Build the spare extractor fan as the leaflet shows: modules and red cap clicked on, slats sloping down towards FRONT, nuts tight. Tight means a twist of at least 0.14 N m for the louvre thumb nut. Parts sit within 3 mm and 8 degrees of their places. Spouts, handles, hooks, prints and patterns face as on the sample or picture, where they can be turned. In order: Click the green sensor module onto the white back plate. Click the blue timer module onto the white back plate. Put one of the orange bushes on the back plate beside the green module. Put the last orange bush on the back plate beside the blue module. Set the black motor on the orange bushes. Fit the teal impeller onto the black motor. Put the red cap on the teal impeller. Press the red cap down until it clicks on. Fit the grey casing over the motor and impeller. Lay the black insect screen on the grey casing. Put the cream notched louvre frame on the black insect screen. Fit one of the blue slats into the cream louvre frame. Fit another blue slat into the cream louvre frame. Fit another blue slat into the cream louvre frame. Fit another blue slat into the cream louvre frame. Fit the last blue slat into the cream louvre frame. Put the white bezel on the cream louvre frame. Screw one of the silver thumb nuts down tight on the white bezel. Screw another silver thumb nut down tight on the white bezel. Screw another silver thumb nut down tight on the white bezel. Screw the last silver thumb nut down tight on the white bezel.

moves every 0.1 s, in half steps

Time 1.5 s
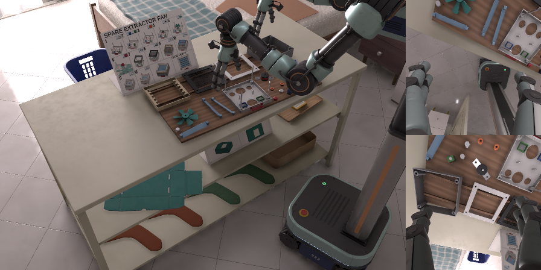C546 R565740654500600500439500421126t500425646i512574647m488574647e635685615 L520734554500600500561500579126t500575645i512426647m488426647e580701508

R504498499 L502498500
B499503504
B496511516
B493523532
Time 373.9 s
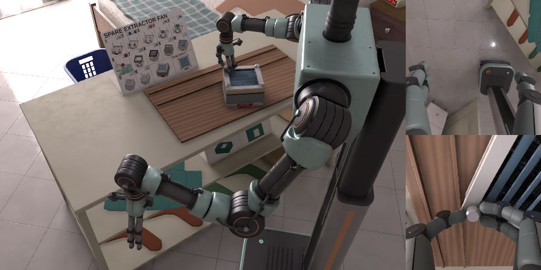C546 R521775624500600500562500421017t500482630i512516631m488516631e590704586 L452757409500600500520500598126t500575645i512426647m488426647e526724394

R503498497500438502500t500500499i500500499m500500499
Rt500502498i500500499m500500499
Rt500504497i500499498m500499498
Rt500502498i500500499m500500499
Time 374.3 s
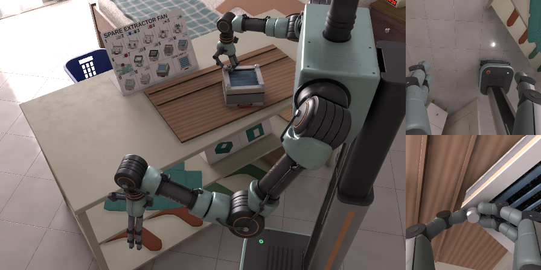C546 R521775624499600500581500441016t500482629i512514630m488515630e591703587 L452757409500600500520500598126t500575645i512426647m488426647e526724394

R502498498500508500500t500503498i500499499m500499499
R501496496500544500500
R501496496500582500500t500503499i500499500m500498500
R503496497500602500500t500504499
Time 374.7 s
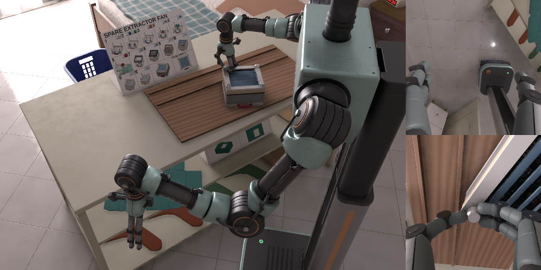C546 R521776624500600500566500425014t500483628i512514629m488515629e590704586 L452757409500600500520500598126t500575645i512426647m488426647e526724394

R503496497500606500500t500504498i500498499m500498499
R503496497500606500500t500504498m500497499
R503496497500604500500t500506498i500496499m500495499
R503496497500606500500
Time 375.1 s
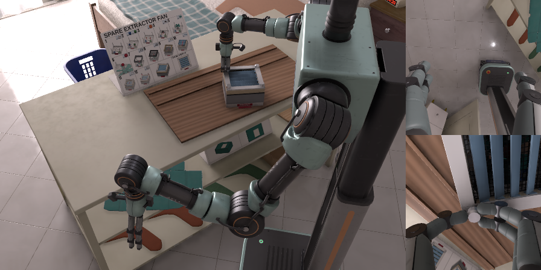C546 R521776624500600500494500400013t500484629i512513629m488514629e591703586 L452757409500600500520500598126t500575645i512426647m488426647e526724394

R502496498500606500500m500495498
R502498498500606500500t500506497i500496498
R502498498500606500500
R502498498500608500500
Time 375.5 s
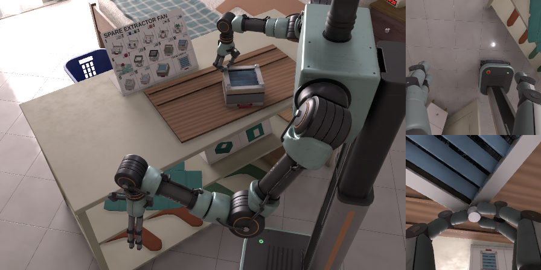C546 R521775624500600500419500441012t500484629i512513629m488514630e591704586 L452757409500600500520500598126t500575645i512426647m488426647e526724394

R502498500500606500500
R502496500500606500500
R502496500500606500500t500505498i500496499
R502498500500604500500t500506497
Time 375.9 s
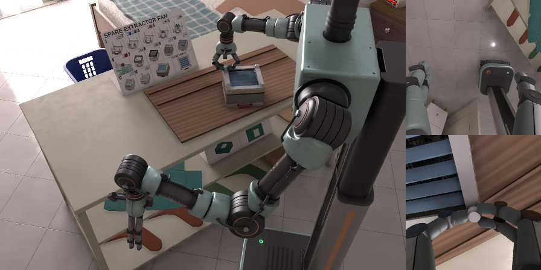C546 R521776624500600500400500506012t500484629i512513629m488514630e591703586 L452757409500600500520500598126t500575645i512426647m488426647e526724394

R502496500500608500500t500504498i500497499m500497498
R502496500500606500500m500496498
R502498500500604500500t500505497i500496498
R502498500500606500500t500506497m500495497
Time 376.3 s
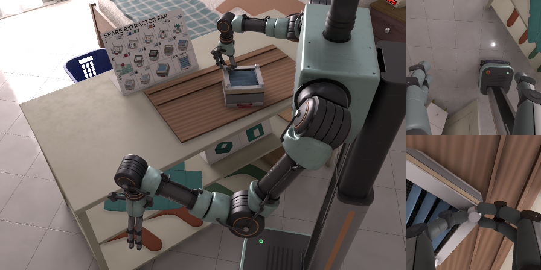C546 R521775624500600500433500574012t500484629i512513630m488514630e591703586 L452757409500600500520500598126t500575645i512426647m488426647e526724394

R502498498500608500500t500505498m500495498
R502496498500606500500t500506497
R502496498500606500500
R503498497500608500500m500495497
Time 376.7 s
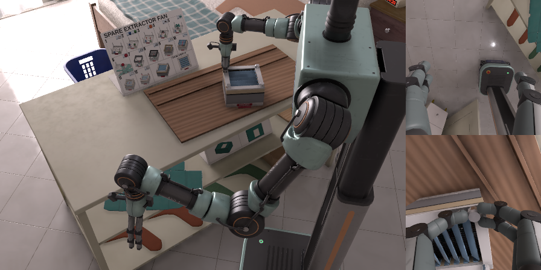C546 R521776624500600500516500599012t500484629i512513630m488514630e590704586 L452757409500600500520500598126t500575645i512426647m488426647e526724394

R503498497500606500500
R503496497498604500500
R503496497498608500500
R503496497500608500500
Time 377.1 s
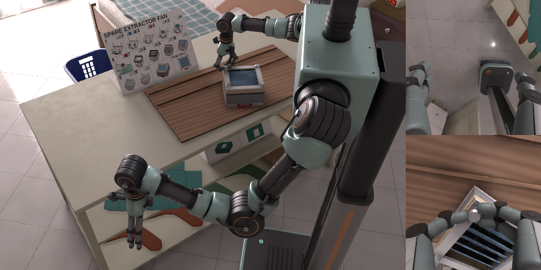C546 R521776624500600500581500559012t500484629i512513630m488514630e590703586 L452757409500600500520500598126t500575645i512426647m488426647e526724394

R503496497500608500500t500504498i500497499m500497498
R503496497500604500500t500501500i500499500m500499500
R503496497500600500500t500499500i500501500m500501500
R503496495500562500500t500498500i500502500m500502500
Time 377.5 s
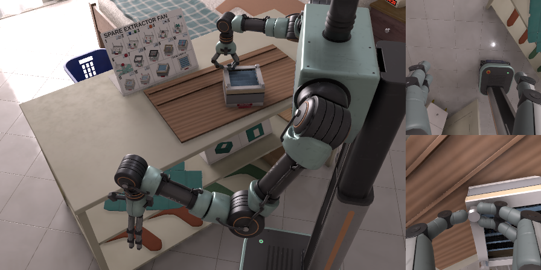C546 R521775625500600500599500486013t500483630i512513630m488514630e590703587 L452757409500600500520500598126t500575645i512426647m488426647e526724394

Rt500497500i500504500m500504500
R502498498t500498499
Rt500498499
R502498498500492500500
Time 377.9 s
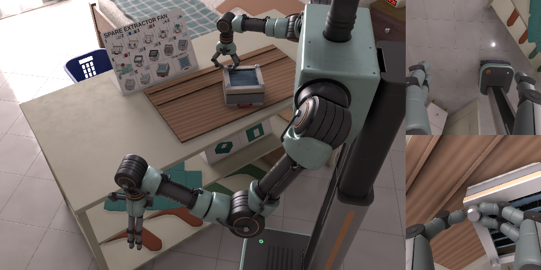C546 R521776624500600500597500476020t500480629i512517630m488517630e590704586 L452757409500600500520500598126t500575645i512426647m488426647e526724394

R502496500500456500500i500501500
R502496500500418502500
R504496499502400502500t500501500m500501500
R504498499502396500500i500501500
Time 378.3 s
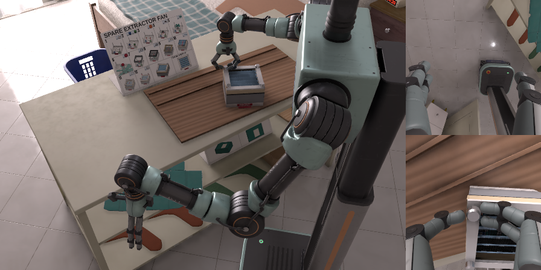C546 R521775624500600500599501517021t500480629i512518630m488518630e591703587 L452757409500600500520500598126t500575645i512426647m488426647e526724394

R502498498500394500500
R502496498500394500500
R502496498500396500500
R502498498500394500500
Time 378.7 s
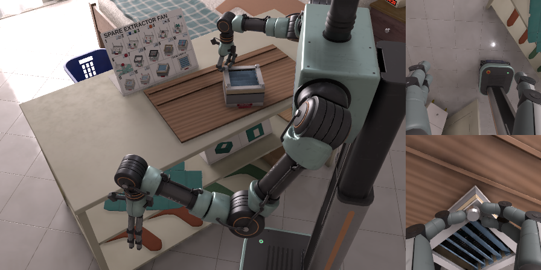C546 R521775625500600500550500586021t500481629i512518630m488519630e591703587 L452757409500600500520500598126t500575645i512426647m488426647e526724394

R502498498500392500500
R502496500500394502500
R502496500500394502500
R502498498500394500500
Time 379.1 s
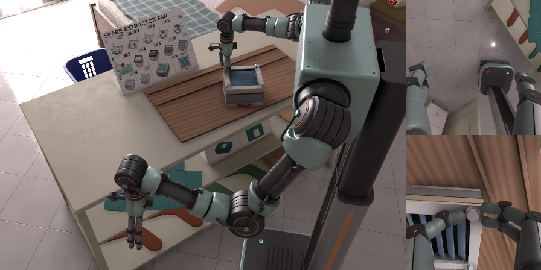C546 R521775625500600500483500599021t500481629i512518630m488519630e591703587 L452757409500600500520500598126t500575645i512426647m488426647e526724394

R502498498500396500500
R502498498500394500500
R504498499502392500500
R502498498500394500500
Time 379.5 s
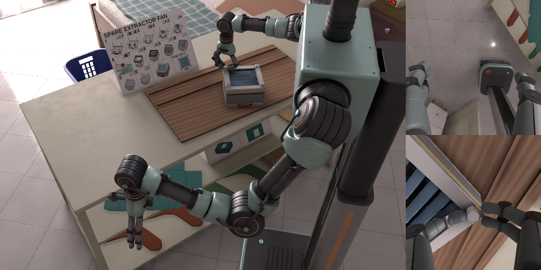C546 R521775625500600500419500558021t500481629i512518630m488519630e591703587 L452757409500600500520500598126t500575645i512426647m488426647e526724394

R502496498500394500500
R502496498500396502500
R504496499500396502500
R502498498500394500500
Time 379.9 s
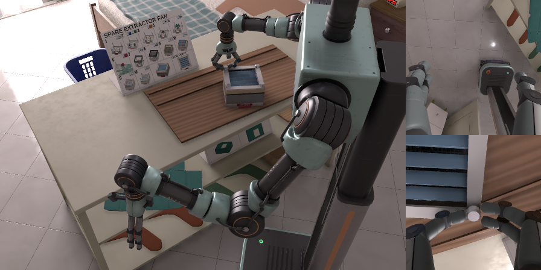C546 R521775625500600500401500483021t500481629i512518630m488519630e591703587 L452757409500600500520500598126t500575645i512426647m488426647e526724394

R502498498502394500500
R502498498500396500500
R502496498500396500500
R502496498500394500500
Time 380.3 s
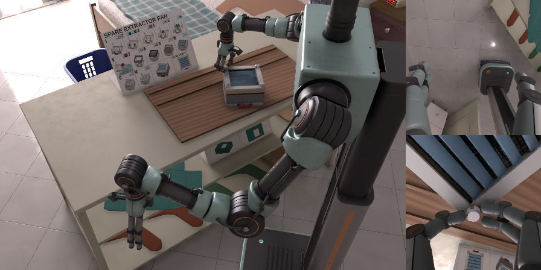C546 R521775624500600500449500414021t500481629i512518630m488519630e590703587 L452757409500600500520500598126t500575645i512426647m488426647e526724394

R502498498500392500500
R502498498500394502500
R502498498500394502500
R504496499502394500500t500504500i500496500m500496500
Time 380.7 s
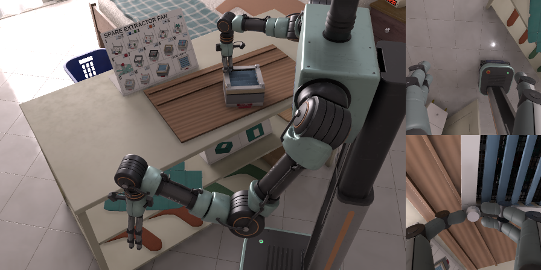C546 R521775624500600500526500403021t500481629i512518630m488519630e591703587 L452757409500600500520500598126t500575645i512426647m488426647e526724394

R502498498502392500500t500505500m500495500
R502500498500400500500i500496500
R501500496500436500500t500499500i500501500m500501500
R503498497t500501499i500500499m500499499
